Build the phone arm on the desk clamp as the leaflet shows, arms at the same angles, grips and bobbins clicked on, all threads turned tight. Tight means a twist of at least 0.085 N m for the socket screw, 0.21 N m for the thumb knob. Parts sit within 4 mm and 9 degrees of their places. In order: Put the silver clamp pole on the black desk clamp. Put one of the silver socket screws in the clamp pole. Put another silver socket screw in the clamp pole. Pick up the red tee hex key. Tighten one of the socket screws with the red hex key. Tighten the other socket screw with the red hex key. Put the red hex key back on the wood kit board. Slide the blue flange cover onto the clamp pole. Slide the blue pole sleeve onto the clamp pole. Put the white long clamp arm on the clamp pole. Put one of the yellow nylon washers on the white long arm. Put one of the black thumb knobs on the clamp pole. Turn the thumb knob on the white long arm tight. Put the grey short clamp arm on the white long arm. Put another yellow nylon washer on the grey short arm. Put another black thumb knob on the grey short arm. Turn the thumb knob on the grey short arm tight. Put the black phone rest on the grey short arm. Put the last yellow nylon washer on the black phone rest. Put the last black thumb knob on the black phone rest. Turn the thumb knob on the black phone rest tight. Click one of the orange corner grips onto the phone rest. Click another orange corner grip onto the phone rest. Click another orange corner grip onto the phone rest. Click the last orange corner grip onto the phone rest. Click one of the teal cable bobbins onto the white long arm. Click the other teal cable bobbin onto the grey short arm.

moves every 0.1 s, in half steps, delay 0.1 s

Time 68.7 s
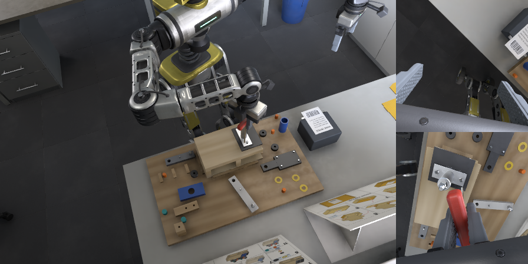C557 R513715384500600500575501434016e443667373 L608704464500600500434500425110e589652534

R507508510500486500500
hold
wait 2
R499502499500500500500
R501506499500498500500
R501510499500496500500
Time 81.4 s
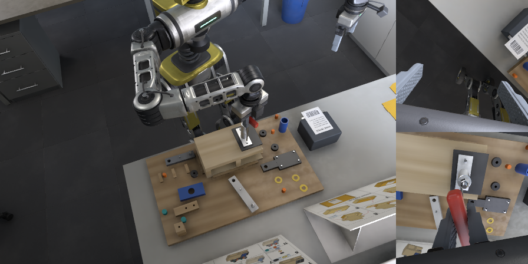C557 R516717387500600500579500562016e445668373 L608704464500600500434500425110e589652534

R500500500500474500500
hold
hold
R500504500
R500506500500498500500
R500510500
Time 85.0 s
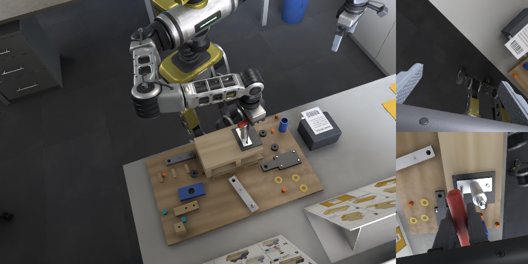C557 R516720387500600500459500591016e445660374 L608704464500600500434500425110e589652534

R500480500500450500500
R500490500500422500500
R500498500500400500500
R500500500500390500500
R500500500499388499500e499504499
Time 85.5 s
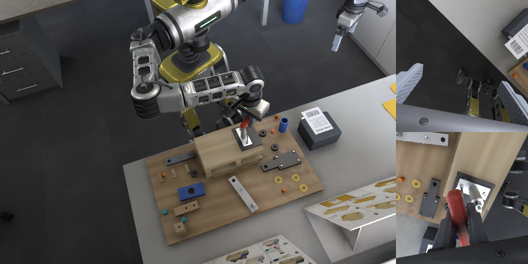C557 R516717387500600500423500564016e445661374 L608704464500600500434500425110e589652534

R500500500499388499500
R500500500500386500500
R500500500500386500500
R500500500500388500500
R500500500500388500500
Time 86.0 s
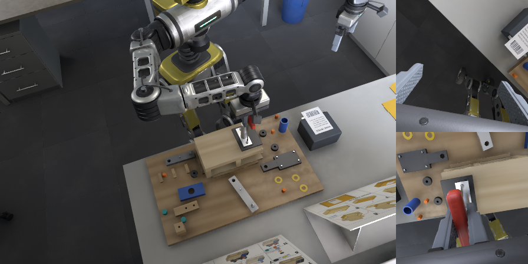C557 R516717387501600500411500455016e445663374 L608704464500600500434500425110e589652534

R500500500500388500500
R500500500500388500500e500502500
R500500500500386500500
R500500500500386500500
R500500500500388500500
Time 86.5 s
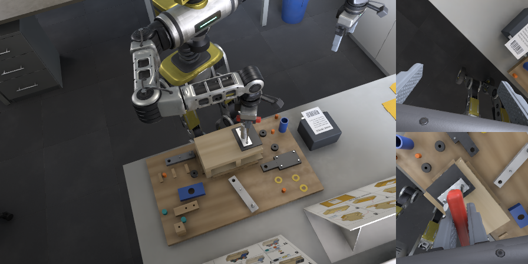C557 R516717387500600500494500400016e445665373 L608704464500600500434500425110e589652534

R500500500500388500500
R500500500500386500500
R500500500500386500500
R500498500500388500500e500500500
R500500500500388500500
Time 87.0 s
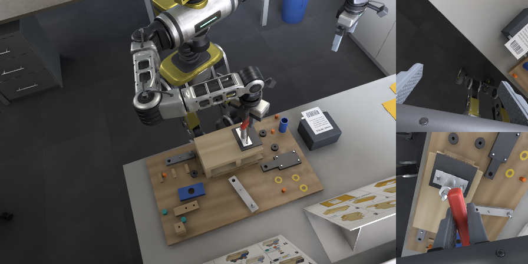C557 R516717387500600500578500437016e445668373 L608704464500600500434500425110e589652534

R500500500500386500500
R500500500500386500500
R500500500500388500500
R500500500500388500500
R500500500499394501500e500498500
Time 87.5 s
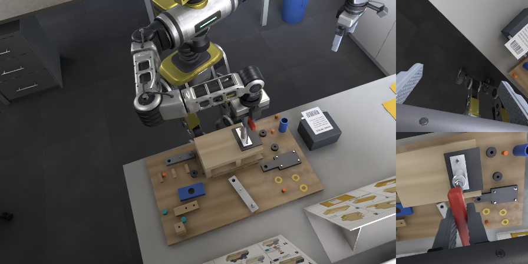C557 R516717387500600500593500537016e445669373 L608704464500600500434500425110e589652534

R500500500499434501500
R500498500500476500500
hold
hold
R500502500500480500500
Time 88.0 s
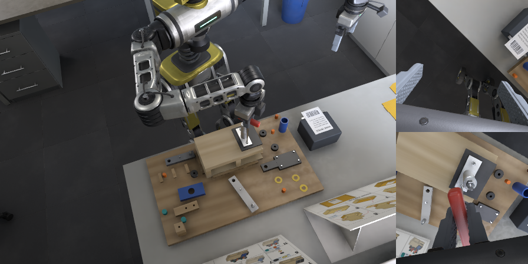C557 R516717387500600500555500583016e446669373 L608704464500600500434500425110e589652534

R500502500500458500500
R500502500500452500500
R500504500500456500500
R500506500500474500500
R500508500
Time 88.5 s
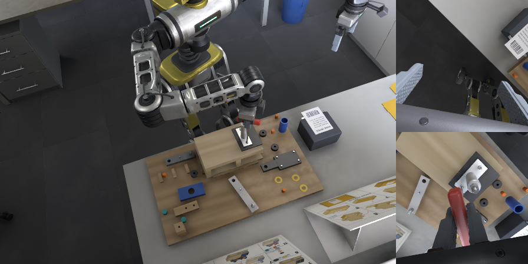C557 R516718387500600500530500595016e446670373 L608704464500600500434500425110e589652534

R500508500500498500500
hold
hold
R500502500
R500496500
R500490500
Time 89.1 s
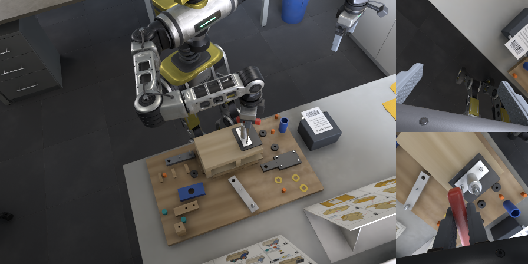C557 R516718387500600500521500598016e446670373 L608704464500600500434500425110e589652534

R500486500
hold
hold
hold
R500500500500514500500
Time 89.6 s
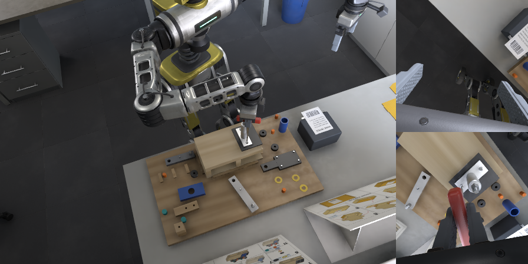C557 R516716387500600500522500598016e446669373 L608704464500600500434500425110e589652534

R501502501500528500500
R501506501500540500500
R500508500500546500500
R500508500500536500500
R500508500500522500500
